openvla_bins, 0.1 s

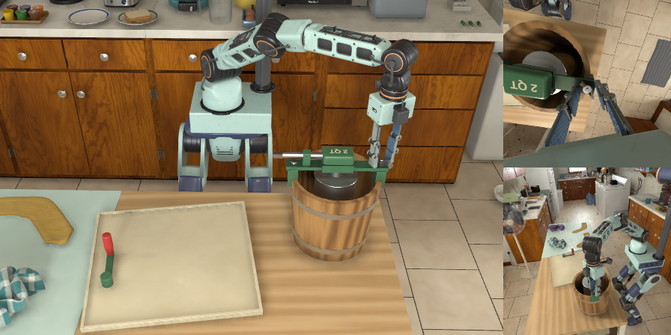R 336 -28 1427, 0 80 61, 91 -25 33, 37. Base. Camera 1117, 0 -80 -60

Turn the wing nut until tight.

128 128 128 128 128 128 7 128 128 128
